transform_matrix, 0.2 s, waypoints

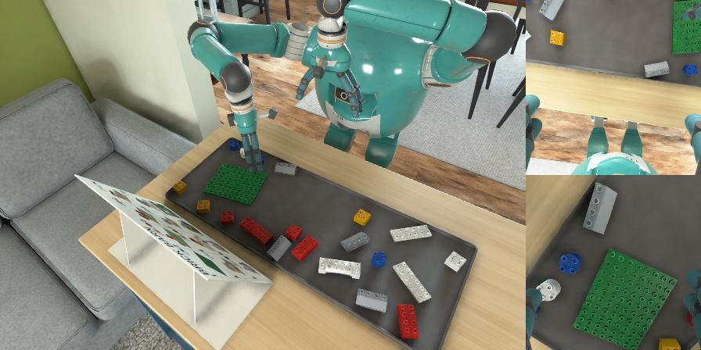R 515 -151 123, -4 7 -100, 80 60 1, 126, tips 0 -75 146, 12 74 147, -12 74 147. L 438 32 292, 0 0 -100, 0 -100 0, 126, tips 0 75 145, 12 -74 147, -12 -74 147. Base. Camera 1089 293 775, -56 -41 -72, -52 85 -8
right matrix: -0.594 0.804 -0.039 0.515 0.801 0.595 0.065 -0.151 0.076 0.008 -0.997 0.123; gripper: 0.126; thumb: 0.000 -0.075 0.146; index: 0.012 0.074 0.147; middle: -0.012 0.074 0.147
left matrix: 1.000 0.001 -0.001 0.438 0.001 -1.000 0.001 0.032 -0.001 -0.001 -1.000 0.292; gripper: 0.126; thumb: 0.000 0.075 0.145; index: 0.012 -0.074 0.147; middle: -0.012 -0.074 0.147
base: 0.000 0.000 0.000

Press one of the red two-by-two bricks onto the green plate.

right matrix: -0.561 0.828 0.000 0.523 0.828 0.561 0.008 -0.144 0.007 0.004 -1.000 0.127
left matrix: 1.000 0.001 0.000 0.438 0.001 -1.000 0.000 0.032 0.000 0.000 -1.000 0.293
